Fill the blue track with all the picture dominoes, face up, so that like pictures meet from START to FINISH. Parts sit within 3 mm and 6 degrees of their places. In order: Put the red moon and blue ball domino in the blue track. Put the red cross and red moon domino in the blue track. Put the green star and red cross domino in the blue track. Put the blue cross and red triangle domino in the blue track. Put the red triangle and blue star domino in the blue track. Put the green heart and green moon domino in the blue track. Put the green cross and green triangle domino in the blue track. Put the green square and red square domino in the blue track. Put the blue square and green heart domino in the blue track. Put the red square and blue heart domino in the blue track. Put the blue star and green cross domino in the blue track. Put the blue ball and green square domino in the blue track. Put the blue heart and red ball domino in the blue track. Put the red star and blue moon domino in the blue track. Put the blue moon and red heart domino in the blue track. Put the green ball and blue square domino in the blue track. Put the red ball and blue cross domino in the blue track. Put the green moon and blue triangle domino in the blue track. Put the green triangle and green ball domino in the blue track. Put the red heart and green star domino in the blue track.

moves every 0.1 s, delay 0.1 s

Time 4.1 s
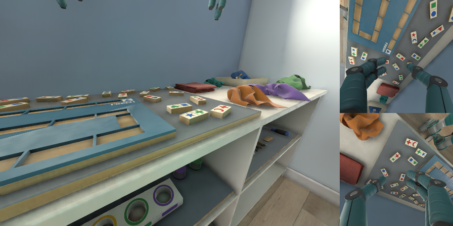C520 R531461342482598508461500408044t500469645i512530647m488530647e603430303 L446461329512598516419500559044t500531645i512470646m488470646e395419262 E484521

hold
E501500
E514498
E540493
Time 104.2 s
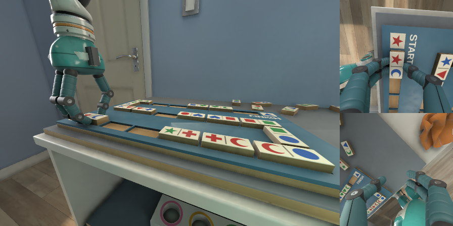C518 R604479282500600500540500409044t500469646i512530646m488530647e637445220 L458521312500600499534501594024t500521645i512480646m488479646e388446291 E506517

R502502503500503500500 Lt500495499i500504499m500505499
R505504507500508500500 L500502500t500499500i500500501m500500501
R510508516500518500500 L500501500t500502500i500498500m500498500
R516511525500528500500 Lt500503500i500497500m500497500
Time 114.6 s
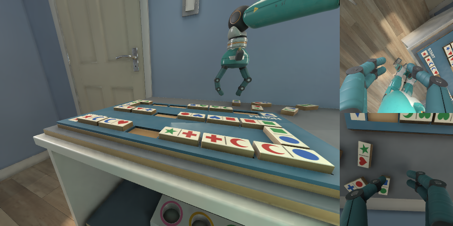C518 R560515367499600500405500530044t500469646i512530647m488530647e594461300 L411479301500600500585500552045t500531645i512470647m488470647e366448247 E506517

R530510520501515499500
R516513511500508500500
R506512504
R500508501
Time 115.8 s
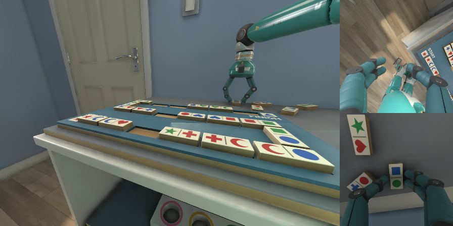C518 R571524374500600500412500548034t500474646i512526647m488525647e591465301 L411479301500600500585500552045t500531645i512470647m488470647e366448247 E506517

R499502500t500506500i500495500m500494500
Rt500506500i500495500m500494500
Rt500502499i500499500m500498499
R500499500t500506498i500497499m500495498
R500493500t500510496i500494498m500492497
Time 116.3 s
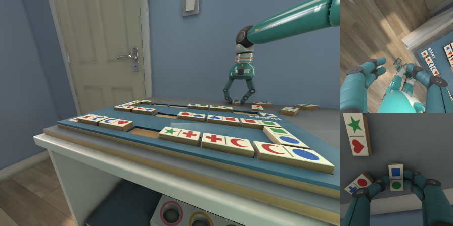C518 R571525374500600500412500548027t500478646i512522647m488521648e591466301 L411479301500600500585500552045t500531645i512470647m488470647e366448247 E506517

R498485499500499500500t500513495i500492497m500490497
R491478497500494500500t500512496
R482477493499487500500i500492497m500490497
R470483489499477500500
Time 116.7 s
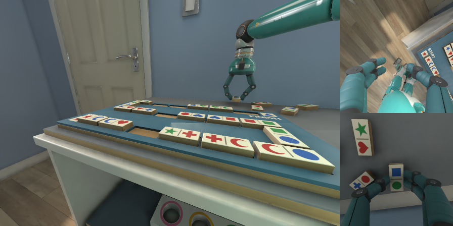C518 R569519373500600500411500545025t500479645i512521646m488521647e591464301 L411479301500600500585500552045t500531645i512470647m488470647e366448247 E506517

R459492485500468500500
R452497483500464500500
R450499482499463501500e490495503
R450500482499462501500e486495505
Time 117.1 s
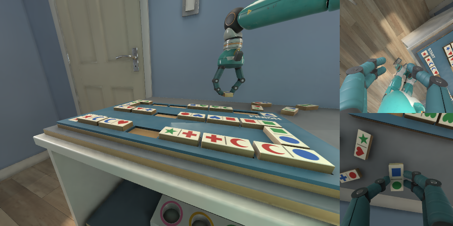C518 R553514367501600500400501504025t500479645i512521646m488521647e590461302 L411479301500600500585500552045t500531645i512470647m488470647e366448247 E506517

R451500482499462500500e484500505
R450500482500463500500e479502508
R451500482500463501500e479502507
R451500483499463501500e474500507
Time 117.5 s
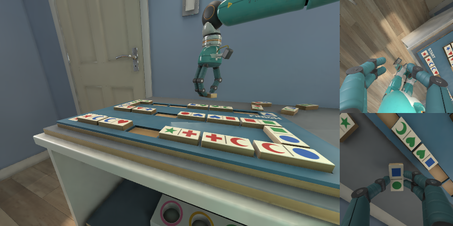C518 R532514359500600500414500450025t500479645i512521646m488521647e583460304 L411479301500600500585500552045t500531645i512470647m488470647e366448247 E506517

R452502483499464500500
R457503485500468500500
R466505487500474501500
R479505492500484501500
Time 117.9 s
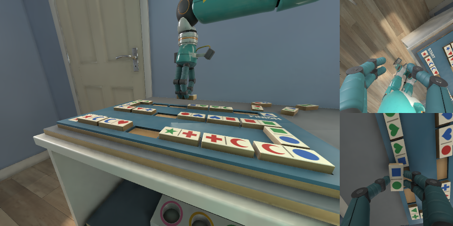C518 R512515351500600500451500413025t500479645i512521646m488521647e571461306 L411479301500600500585500552045t500531645i512470647m488470647e366448247 E506517

R491506497500492500500
hold
hold
R500500500
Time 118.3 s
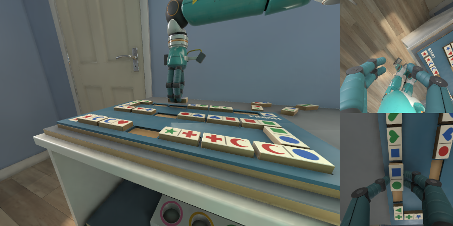C518 R506517349500600500465500406025t500479645i512521646m488521647e568462307 L411479301500600500585500552045t500531645i512470647m488470647e366448247 E506517

hold
hold
R499504500500500501500
R499508500500499502500
R500509500
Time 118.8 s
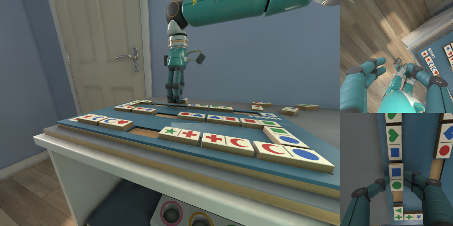C518 R506518349499600500465500406025t500479645i512521646m488521647e568462307 L411479301500600500585500552045t500531645i512470647m488470647e366448247 E506517

R500508500
R500506500
R500504500
R500502500
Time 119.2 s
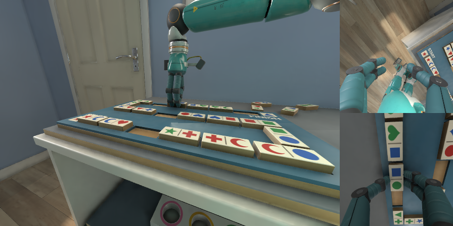C518 R506521349498600500466499406025t500479645i512521646m488521647e569464307 L411479301500600500585500552045t500531645i512470647m488470647e366448247 E506517

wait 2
Rt500510497i500493498m500491497
R500499500t500505499i500497499m500496499
Rt500499500i500501500m500501500
Rt500498500i500502500m500502500
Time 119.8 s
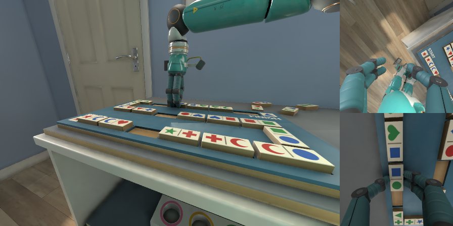C518 R506521349498600500466499406026t500479646i512522646m488521647e569464307 L411479301500600500585500552045t500531645i512470647m488470647e366448247 E506517

Rt500497500i500503500m500503500
R500499500t500497500i500504500m500504500
R501494501t500492500i500507500m500508500
R503489501m500506500
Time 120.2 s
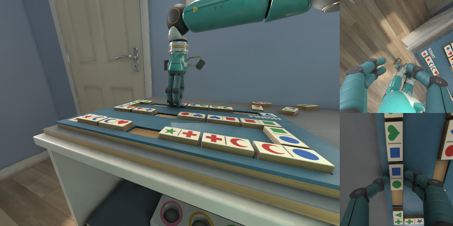C518 R506521349498600500466499406033t500475646i512525646m488525647e569464307 L411479301500600500585500552045t500531645i512470647m488470647e366448247 E506517

R513485502500498500500i500504500
R526484504500496500500
R544489508500493500500
R558496511500491500500
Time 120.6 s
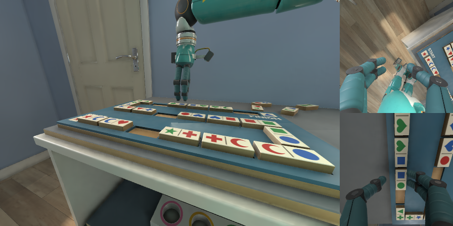C518 R513515351498600500470500405044t500469646i512530646m488530647e573461306 L411479301500600500585500552045t500531645i512470647m488470647e366448247 E506517

R566501512500490500500
R568500513500489500500
R568500513500489499500
R568500513500490499500
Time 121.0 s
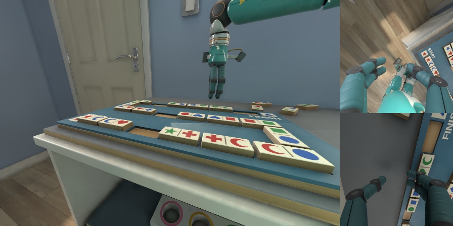C518 R542514357498600500485500401044t500469646i512530646m488530647e591461301 L411479301500600500585500552045t500531645i512470647m488470647e366448247 E506517

R568500512499490499500
R568500513500489499500
R567500513500489499500
R565501512500490500500
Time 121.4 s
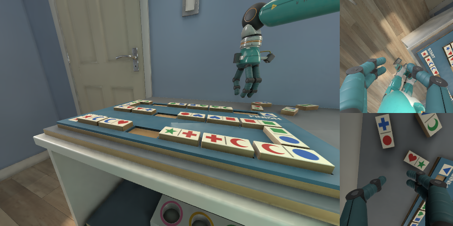C518 R571515362499600500500500400044t500469646i512530646m488530647e602462295 L411479301500600500585500552045t500531645i512470647m488470647e366448247 E506517

R553505510500492500500
R538511507500494499500
R520513504500496499500
R508512502
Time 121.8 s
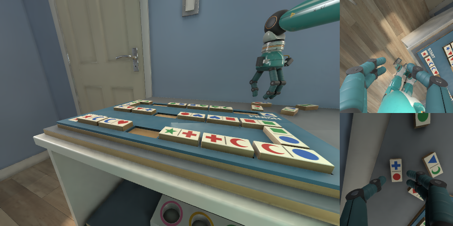C518 R592518366499600499511499401044t500469646i512530646m488530647e606463293 L411479301500600500585500552045t500531645i512470647m488470647e366448247 E506517

R501508501
R500503500
hold
hold
R499507499t500506499i500495500m500494499
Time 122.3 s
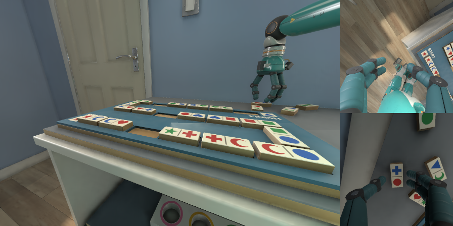C518 R592520367500600499512499401044t500469646i512530646m488530647e606465293 L411479301500600500585500552045t500531645i512470647m488470647e366448247 E506517

R498514499
R499513499t500505500m500494500
R499506499501500500500t500504500i500496500m500495500
Rt500504500i500496500m500496500
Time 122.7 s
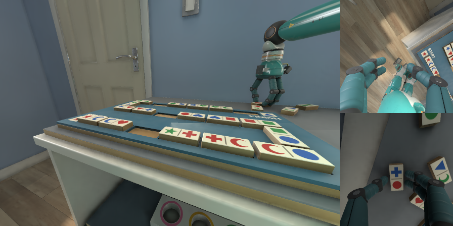C518 R592524366500600499512499401034t500474645i512526646m488525646e606467293 L411479301500600500585500552045t500531645i512470647m488470647e366448247 E506517

R500500500t500505500i500496500m500495500
Rt500505500i500496500m500495500
Rt500499500i500496500m500501500
R499493500t500502499i500499500m500498499
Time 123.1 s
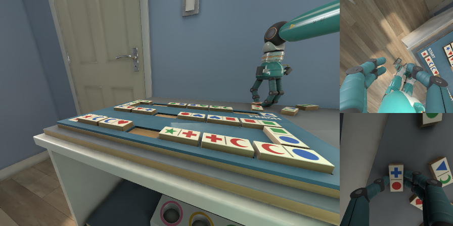C518 R592525366500600501512501401027t500478646i512522646m488521647e607467293 L411479301500600500585500552045t500531645i512470647m488470647e366448247 E506517

R498485499500499500500t500506498i500496499m500495498
R491478496500493500500t500512496i500494498m500491497
R481477492499485500500i500493498
R466483486500473500500i500492498m500491498
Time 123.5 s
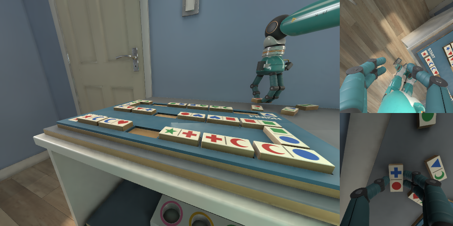C518 R590519365500600500516500401026t500478645i512521647m488521646e607464292 L411479301500600500585500552045t500531645i512470647m488470647e366448247 E506517

R454492481500463500500e502491498
R448497478499458500500e498495501
R446499477499456500500e494500505
R445500477499456500500e491500506
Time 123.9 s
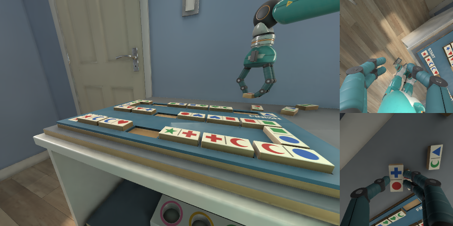C518 R573514358500600501561500421025t500479645i512521647m488520647e608461292 L411479301500600500585500552045t500531645i512470647m488470647e366448247 E506517

R445499478500456501500 Le500501502
R445500478500456501500
R446502477499456500500
R445499478499456500500
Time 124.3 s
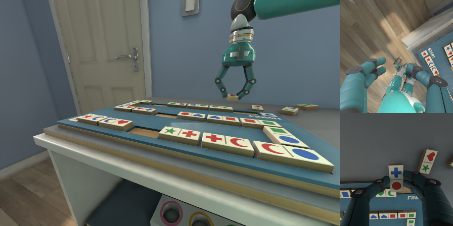C518 R549515348500600501597500475025t500479645i512521647m488520647e603462295 L411479301500600500585500552045t500531645i512470647m488470647e366449248 E506517

R445500477499456501500
R446500477499456501500
R446500478499457500500e468498513
R446500478500456500500
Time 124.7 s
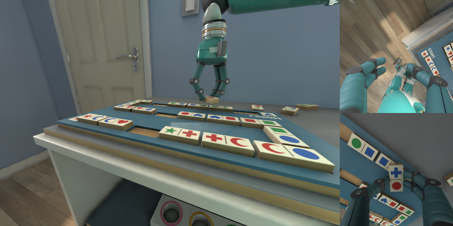C518 R526514337500600501592500540025t500479645i512521647m488520647e591463301 L411479301500600500585500552045t500531645i512470647m488470647e366449248 E506517

R447500478500457500500
R453503481499462500500
R462505485499470501500
R477506491500481501500
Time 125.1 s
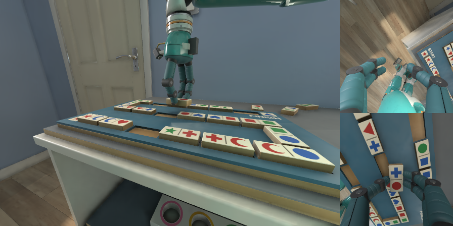C518 R503515328501600500551499586025t500479645i512521647m488520647e575462306 L411479301500600500585500552045t500531645i512470647m488470647e366449248 E506517

R490505496500491501500
R497504499
R499502500500500500500
hold
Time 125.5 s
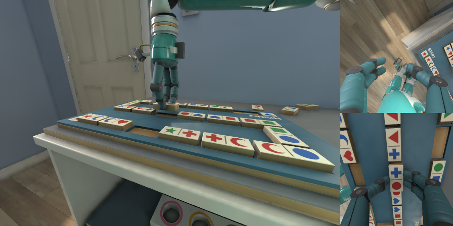C518 R497517325500600500535500594025t500479645i512521647m488520647e570464307 L411479301500600500585500552045t500531645i512470647m488470647e366449248 E506517

hold
R501504499501499500500
R501507498503498501500
R501509498
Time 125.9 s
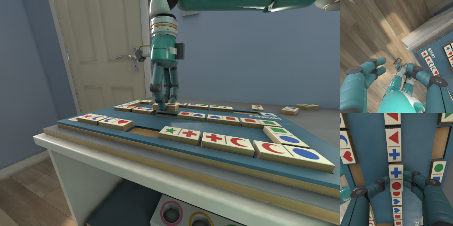C518 R497517325500600501534499594025t500479645i512521647m488520647e570464307 L411479301500600500585500552045t500531645i512470647m488470647e366449248 E506517

R501508499501500500500
R500507500
R499504500
R500502500
